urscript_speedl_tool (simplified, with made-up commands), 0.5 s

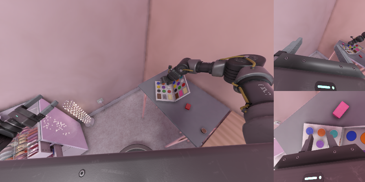R 242 603 559, -11 90 43, 97 0 23, 43. L -453 393 242, 36 7 93, 93 -9 -35, 110. Camera 648, 0 79 61, 100 0 0

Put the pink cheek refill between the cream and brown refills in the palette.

right: speedl(in_tool([0.069, 0.066, 0.027, -0.34, 0.20, 0.59]), a=5)
right: rq_move(155)
left: speedl(in_tool([0.000, 0.000, 0.000, 0.00, 0.00, 0.00]), a=5)
left: rq_move(0)
